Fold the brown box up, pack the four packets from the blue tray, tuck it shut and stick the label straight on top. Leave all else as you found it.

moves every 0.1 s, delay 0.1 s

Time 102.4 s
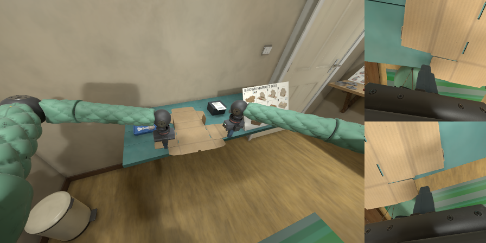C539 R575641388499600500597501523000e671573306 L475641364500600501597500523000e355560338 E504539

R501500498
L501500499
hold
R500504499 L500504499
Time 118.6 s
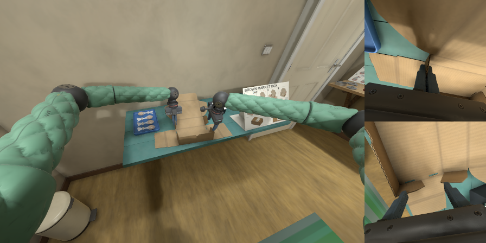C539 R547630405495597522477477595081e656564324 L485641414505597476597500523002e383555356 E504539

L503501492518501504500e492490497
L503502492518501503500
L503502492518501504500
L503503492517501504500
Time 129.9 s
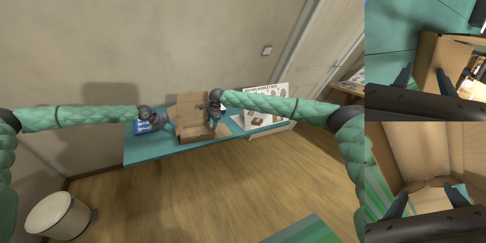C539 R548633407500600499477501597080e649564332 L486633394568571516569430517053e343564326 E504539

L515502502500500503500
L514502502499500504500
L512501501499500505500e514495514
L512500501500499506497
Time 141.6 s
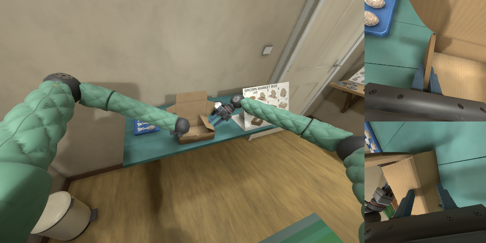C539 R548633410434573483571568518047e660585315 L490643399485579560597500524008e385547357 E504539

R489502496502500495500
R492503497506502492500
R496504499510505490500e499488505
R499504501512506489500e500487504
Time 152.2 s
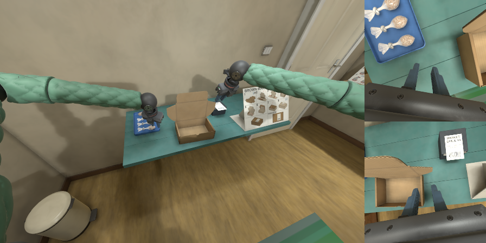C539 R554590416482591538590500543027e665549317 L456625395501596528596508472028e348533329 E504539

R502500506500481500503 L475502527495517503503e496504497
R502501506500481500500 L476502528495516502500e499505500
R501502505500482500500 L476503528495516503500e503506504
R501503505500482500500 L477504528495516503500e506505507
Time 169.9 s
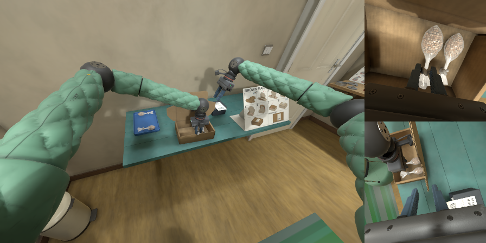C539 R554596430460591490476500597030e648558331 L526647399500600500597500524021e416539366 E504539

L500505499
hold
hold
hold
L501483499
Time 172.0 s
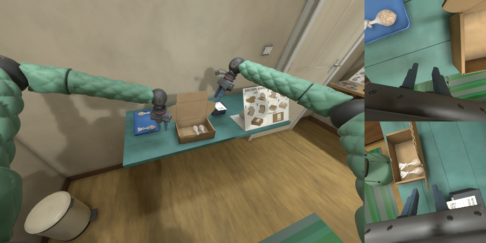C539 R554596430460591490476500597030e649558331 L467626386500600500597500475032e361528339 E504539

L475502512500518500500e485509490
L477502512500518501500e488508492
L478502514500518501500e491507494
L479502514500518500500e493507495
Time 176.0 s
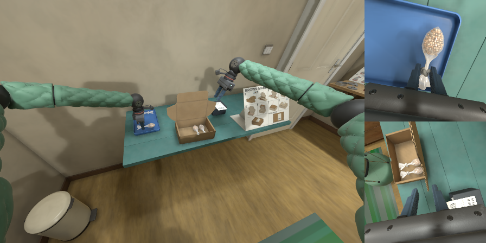C539 R555595430460591490476501597030e649558331 L429642409500600501528500404021e346539327 E504539

L518474488500486501500
L522485486500483501500e509493508
L523493484500482500500e511495510
L523495483500482500500
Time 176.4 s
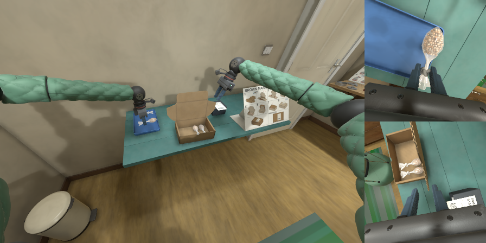C539 R554595430460591490476500597030e649558331 L436630405499600500547501412021e346534327 E504539

L522496484500482500500
L523495484500482499500
L523495484500482499500
L523495484499482500500e511498510
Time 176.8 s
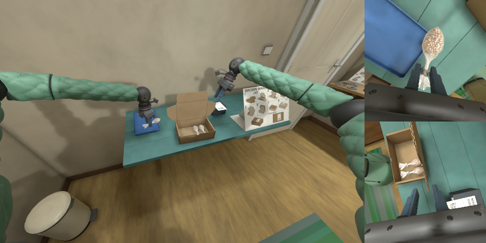C539 R554596430460591490476500597030e649558331 L448628397500600500572500431021e350532330 E504539

L523495484499482500500e513496511
L523496484500482500500
L523496485500482500500
L524496485500482500500
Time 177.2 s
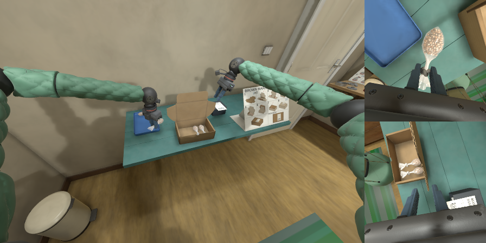C539 R554596430460591490476500597030e649558331 L457627391500600500589500454021e354529334 E504539

L526496487500483500500
L530496488500482500500e520496515
L535497490500482500500
L539498494500483500500
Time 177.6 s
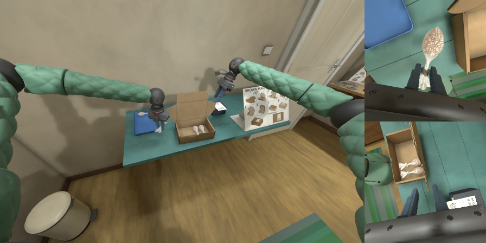C539 R554596430460591490476500597030e649558331 L468625386500600500597500476021e360527338 E504539

L545499499500484500500
L549501504500485500500e542501526
L552501509500487499500e546502526
L552501511501488499500e546505524
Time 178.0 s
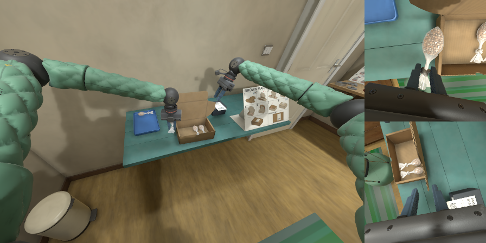C539 R554596430460591490476500597030e649558331 L489625387499600499600501504021e381525351 E504539

L551503511501488500500e546507522
L548507511501489500500e545511520
L538520512500492500500e538518517
L525533511500495500500
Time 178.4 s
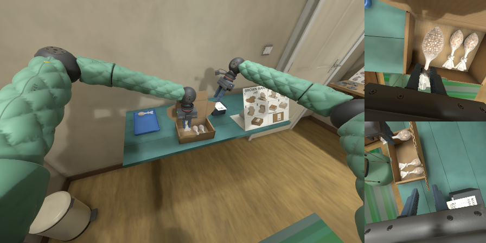C539 R554596430460591490476500597030e648558331 L508626392500600500598500519021e396526358 E504539

L513539507
L504538504
L500536501501500499500e507525505
L500529500501500500511e504518503
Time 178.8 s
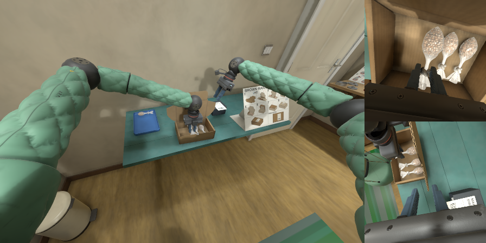C539 R554596430460591490476500597030e648558331 L515644396500600499597501524021e406538363 E504539

L501516499
L500505499
L500500499
hold
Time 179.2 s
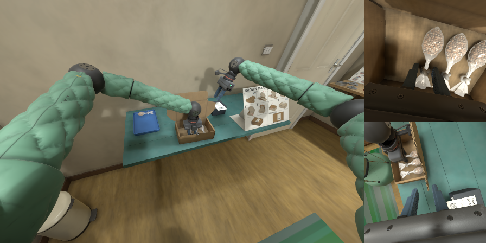C539 R554596430460591490476500597030e648558331 L515649397500600500597500524032e406540363 E504539

hold
hold
L501484499
L501467499
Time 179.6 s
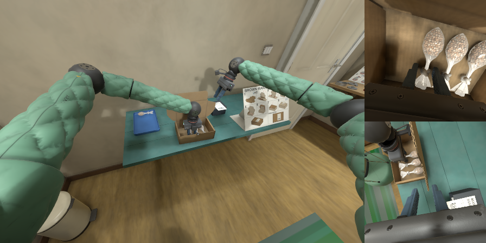C539 R554596430460591490476500597030e648558331 L515649396500600500597500524032e406540363 E504539

L500455499e494480496
L497454497500499500500e490478494
L482464493500497500500e476483490
L465481488500495500500e465492487
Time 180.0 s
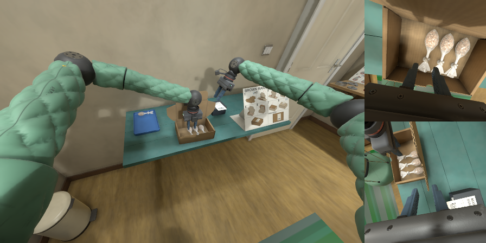C539 R554596430460591490476500597030e648558331 L513630396500600500597500525032e403530361 E504539

L455491486500493500500e458497484
L453497485499493500500e456501482
L453499485499493500500e456502480
L452498486500492501500e456502478
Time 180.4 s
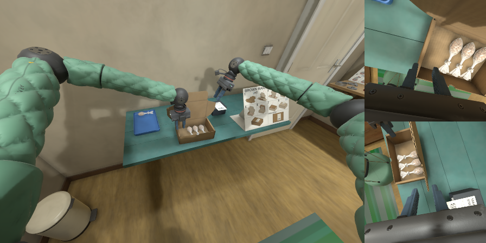C539 R554596430460591490476501597030e648558331 L493626390500600500594500535032e385526353 E504539

L453498490500491501500e458503477
L453498496500489500500e460505476
L454499505500485500500e466507478
L459500514500483501500e474507483
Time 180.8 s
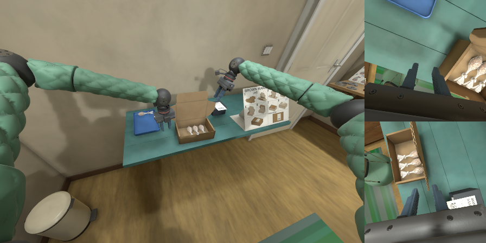C539 R554596430460591490476500597030e649558331 L472625387501600501587499549032e366525342 E504539

L465500522499483501500e483507489
L471499526500483501500e489506493
L475500528500483500500e493507496
L476500530500482500500e497507499
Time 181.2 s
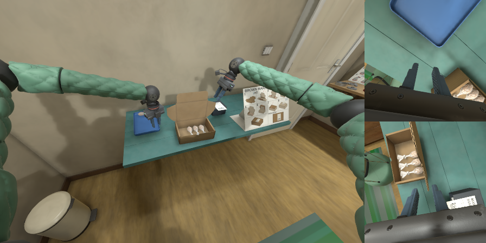C539 R554596430460591490476500597030e649558331 L456625397500600500571500571032e357526335 E504539

L479501530500482501500e501508503
L481501532501483501500e505507506
L483502534501483500500e508506508
L485502535501482500500
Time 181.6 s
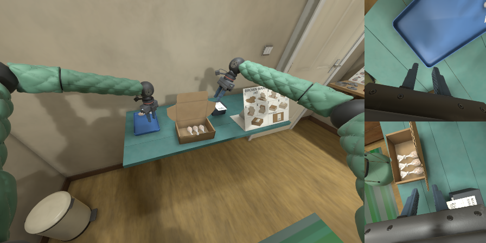C539 R554596430460591490476500597030e649558331 L447626411500600500549500587032e355528334 E504539

L486502536500482500500
L487503537500482500500
L487503537501482501500e517510515
L488502536501483501500e520507516
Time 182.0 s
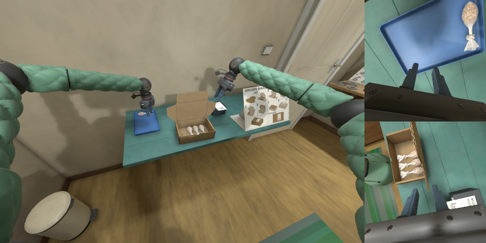C539 R554596430460591490476500597030e649558331 L440627427500600499523501597032e359530338 E504539

L488502536501482500500e520509516
L488503536501483500503
L487503537501483501500
L488502536501483500500
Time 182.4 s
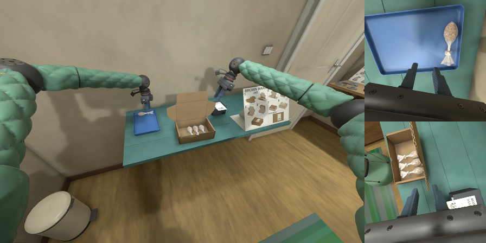C539 R554596430460591490476500597030e649558331 L433629446500600500493500600035e368533345 E504539

L488502534501483500500e525516518
L490502530500485501500e527512516
L495500517501491501500
L499499505501497500500
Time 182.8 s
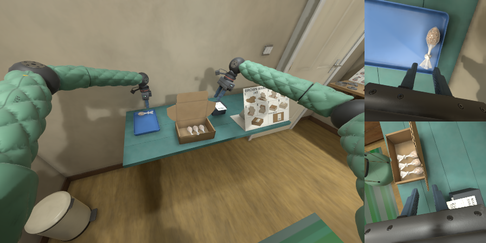C539 R554596430460591490476500597030e649558330 L428630458500600499473501596035e374535349 E504539

hold
hold
hold
hold
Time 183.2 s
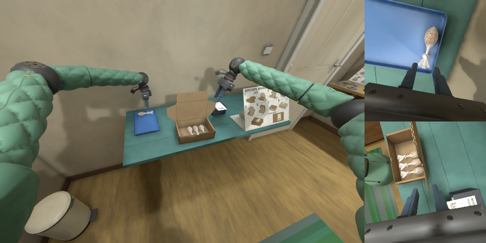C539 R554596430460591490476500597030e649558331 L428630459500600500472500596035e375535349 E504539

L499513499
L498526499
L497533499
L497532499e512526510
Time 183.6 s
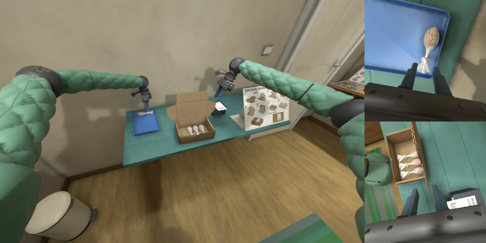C539 R554596430460591490476500597030e649558331 L427637459500600500472500596035e375539350 E504539

L498530499e513523509
L501524499
L502513498
L501504498
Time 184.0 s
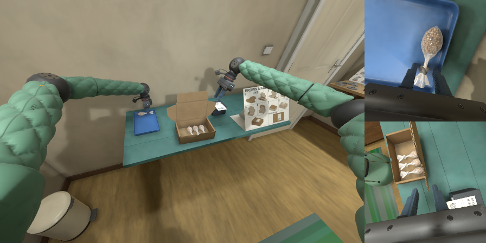C539 R555596430460591490476500597030e649558330 L426649459500600500472500596035e377545351 E504539

hold
L500499499500500500474
hold
L501500499
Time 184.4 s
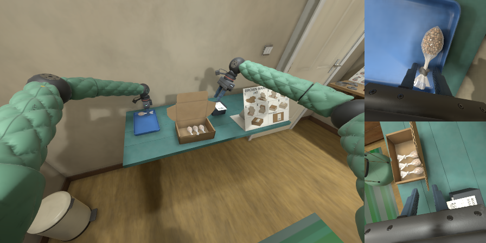C539 R554596430460591490476500597030e649558331 L426650459500600500472500596035e377546351 E504539

hold
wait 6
L501499498
hold
hold
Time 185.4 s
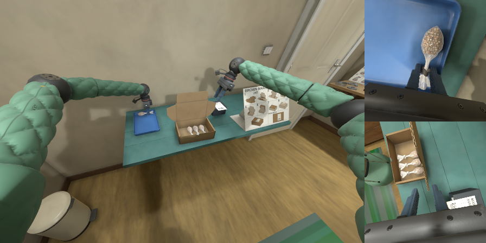C539 R554596430460591490476500597030e649558331 L426650459500600500472500596021e377546351 E504539

L501482499
L502464497500501501500
L505456487500505501500e496482496
L509460476500510500500e491481493
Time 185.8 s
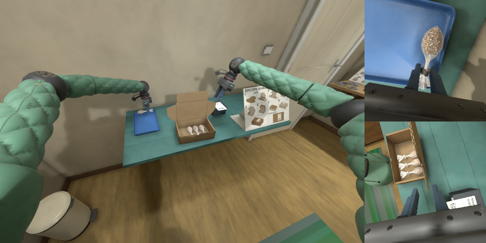C539 R554596430460591490476501597030e650558330 L427642458500600500473500596021e375542350 E504539

L513471467500515500500
L515486462499517500500
L516493460499518500500
L516495459499519500500e489497492
